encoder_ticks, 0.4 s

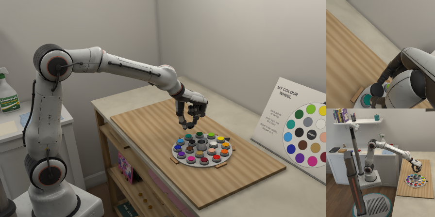R joints 23 10 107 4 31 -26, 642 -204 97, 1 0 -100, 97 -25 1, 19, tips 21 39 176, 22 94 178, 9 64 89, -14 61 79, -31 60 72. Torso joints 401. Base. Camera -442 -905 805, 71 55 -44, 58 -81 -7
2313,2158,3261,2097,2404,1756,19,21,39,176,22,94,178,9,64,89,-14,61,79,-31,60,72,401,0,0,2048

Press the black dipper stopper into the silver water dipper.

2425,2151,3269,2186,2434,1585,4,22,48,174,23,86,176,9,64,89,-14,62,79,-31,60,72,401,0,0,2048
